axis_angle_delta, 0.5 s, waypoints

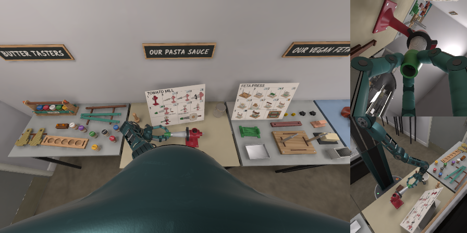R 416 47 125, 2 -97 -22, 0 -22 97, 23, tips 0 -16 151, 19 11 151, -19 11 151. Base. Camera 97 0 901, 51 -1 -86, -2 -100 0

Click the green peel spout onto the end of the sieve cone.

position: 0.0 -2.1 -0.3; rotation: 0.16 0.83 -0.53 0.1; gripper: 0.9; thumb: 0.0 2.7 -1.7; index: -3.5 -2.0 -2.6; middle: 3.7 -1.6 -2.6
base: 0.0 0.0 0.1
